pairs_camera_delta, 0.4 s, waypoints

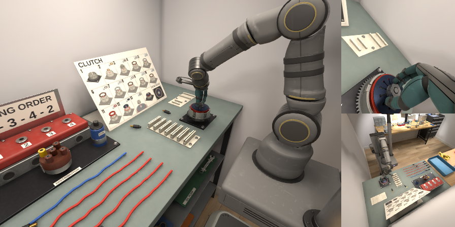R 134 -48 809, -3 86 51, 52 -42 74, 30, tips 13 18 105, 20 61 106, 5 61 106. Base. Camera 452, 3 -86 -51

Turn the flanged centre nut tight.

position x=+1 y=+0 z=+0 rotation rx=+0.7 ry=-15.2 rz=-9.1 grip=-25 thumb thumb_x=+3 thumb_y=+34 thumb_z=-13 index index_x=-2 index_y=-18 index_z=-5 middle middle_x=+0 middle_y=-17 middle_z=-7
